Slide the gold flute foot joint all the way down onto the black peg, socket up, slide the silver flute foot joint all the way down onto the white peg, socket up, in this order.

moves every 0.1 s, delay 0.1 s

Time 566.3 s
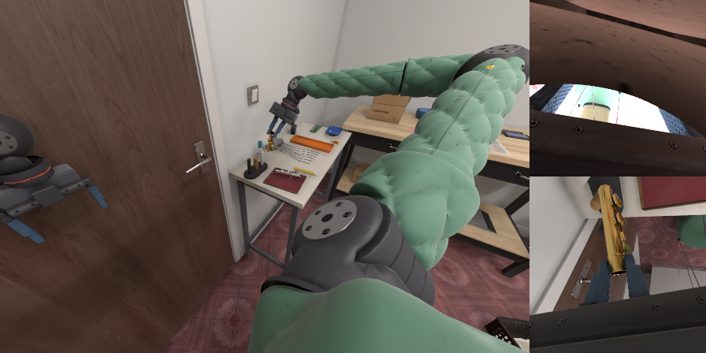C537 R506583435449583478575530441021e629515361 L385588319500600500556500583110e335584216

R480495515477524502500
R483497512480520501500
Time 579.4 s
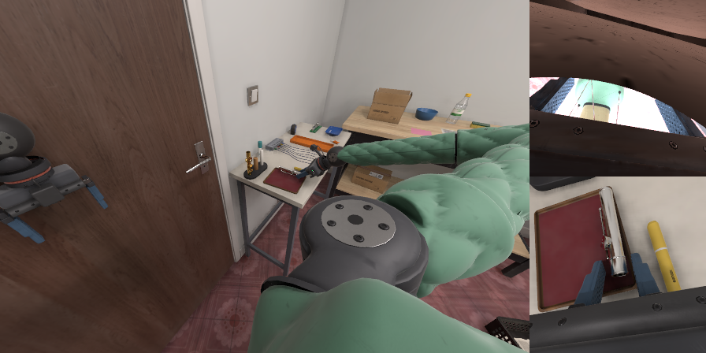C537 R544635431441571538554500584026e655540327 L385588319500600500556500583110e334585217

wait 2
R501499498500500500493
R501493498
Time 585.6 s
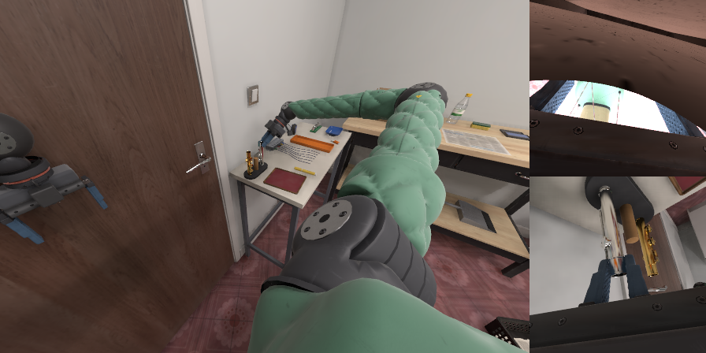C537 R496607456436570469544500410021e615536382 L386588319500600500556500583110e335584215

R501500498
hold
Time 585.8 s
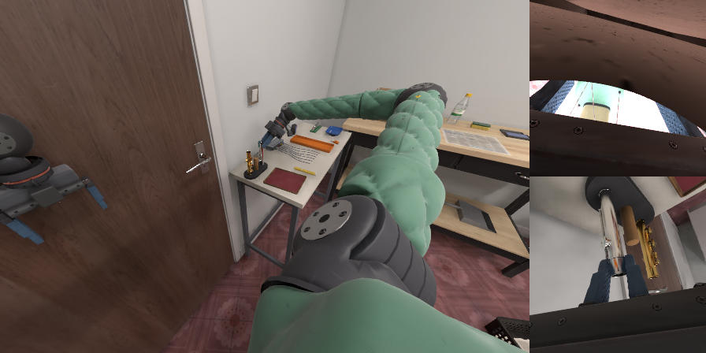C537 R496608456436570469544500410021e615536382 L386588319500600500556500583110e335584215

hold
R500498498500500500521
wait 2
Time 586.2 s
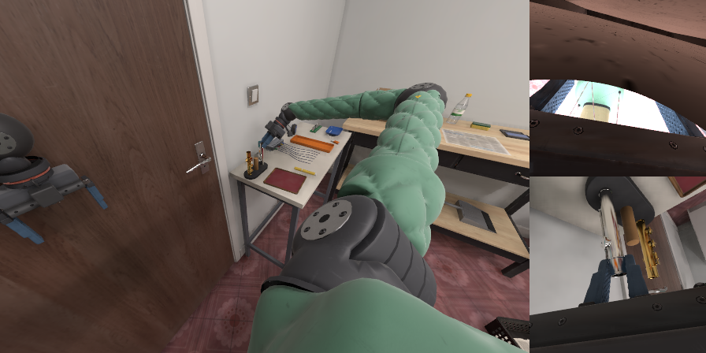C537 R496608456436570469544501410021e615536382 L386588319500600500556500583110e335584216

hold
hold
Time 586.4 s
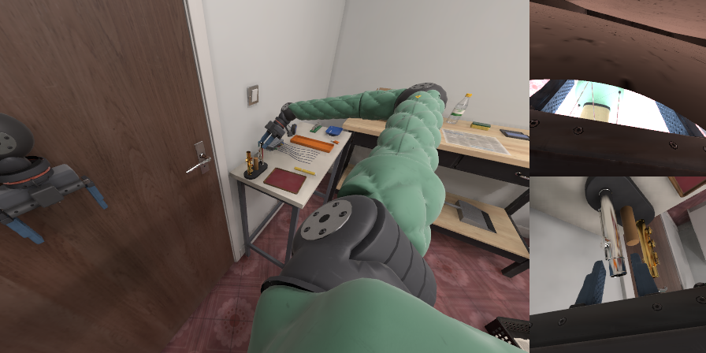C537 R496608456436570469544500410042e615536382 L386588319500600500556500583110e335584216

hold
R503495500
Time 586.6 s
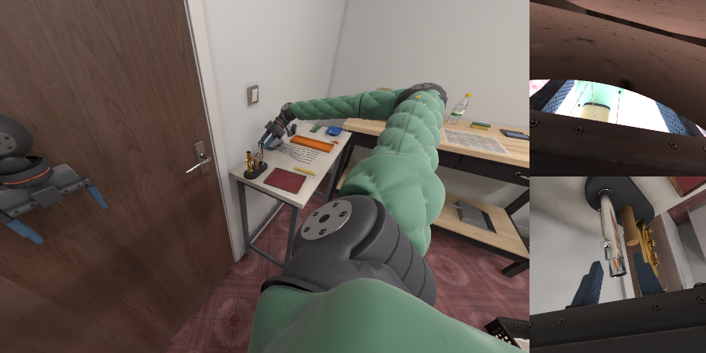C537 R496608456436570469544500410042e615536382 L386588319500600500556500583110e335584216

R506491502
R512483504
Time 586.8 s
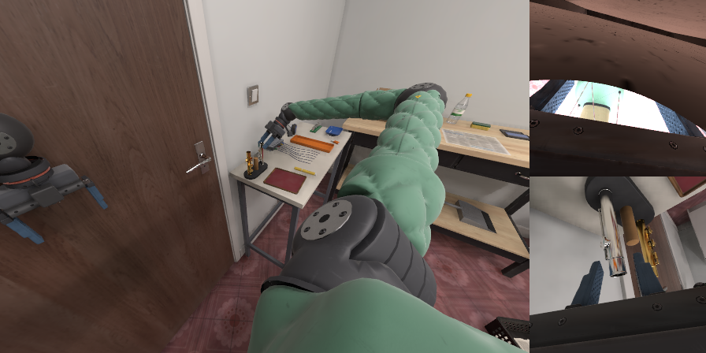C537 R496608456436570469544500410042e615536382 L386588319500600500556500583110e335584216

R518474506
R522467509500500500500
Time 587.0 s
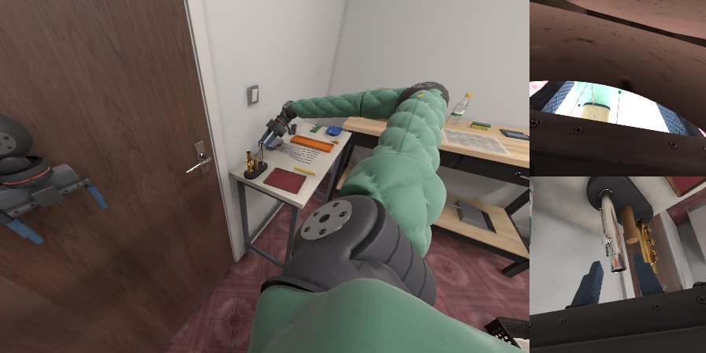C537 R499605457436570469544500410042e615535381 L386588319500600500556500583110e335584215

R524464510
R526463511
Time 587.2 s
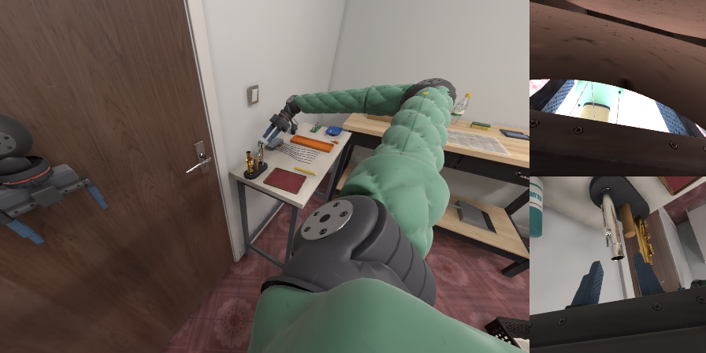C537 R503599460436570469544500410042e617533379 L386588319500600500556500583110e335584215

R524466510
R520471509
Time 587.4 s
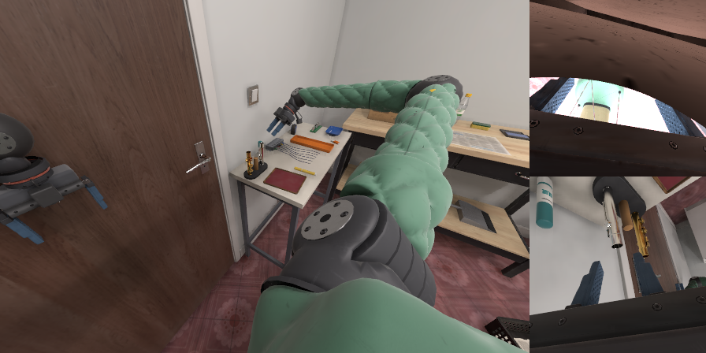C537 R509591462436570469544500410042e618531377 L386588319500600500556500583110e335584216

R514480506
R507488502
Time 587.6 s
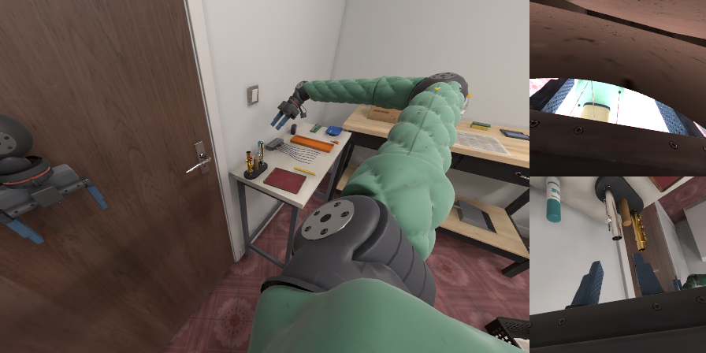C537 R513585465436570469544500410042e619529376 L385588319500600500556500583110e335584216

R503493500
R501497498
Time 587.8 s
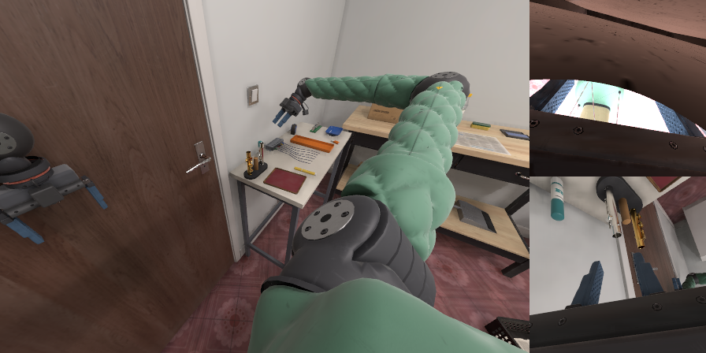C537 R515582466436570469544500410042e619529376 L385588319500600500556500583110e334584216

hold
hold
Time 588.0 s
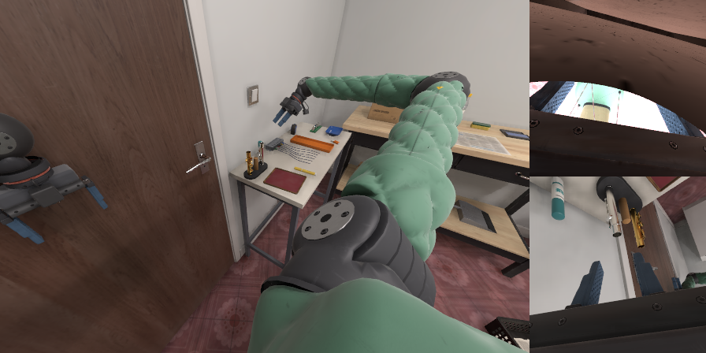C537 R515582466436570469544500410042e619529376 L386588319500600500556500583110e335584216

hold
hold
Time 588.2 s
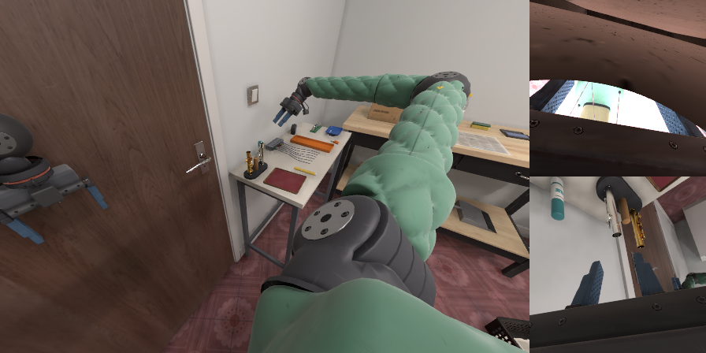C537 R515582466436570469544500410042e619529376 L386588319500600500556500583110e335584216

hold
hold
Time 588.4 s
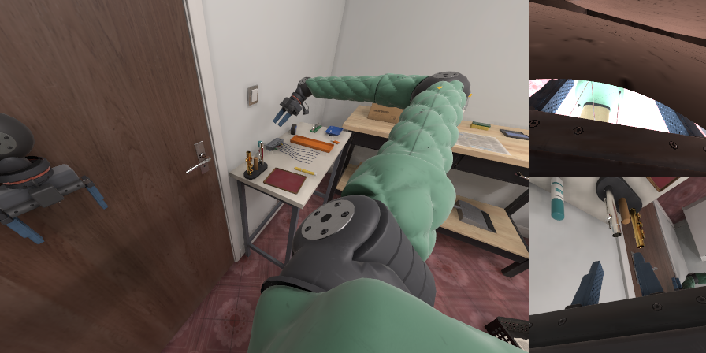C537 R515582466436570469544500410042e619529376 L386588319500600500556500583110e335584216

hold
hold
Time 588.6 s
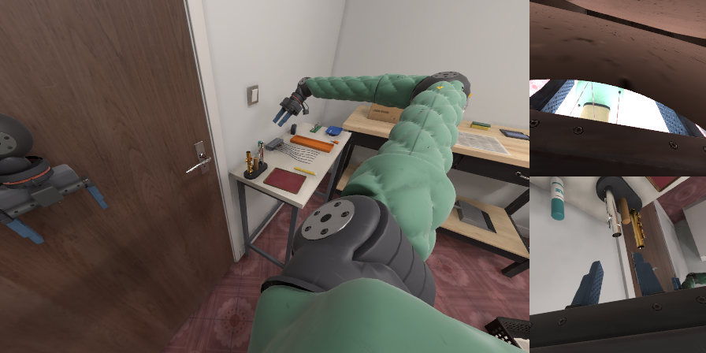C537 R515582466436570469544500410042e619529376 L386588319500600500556500583110e335584216

done
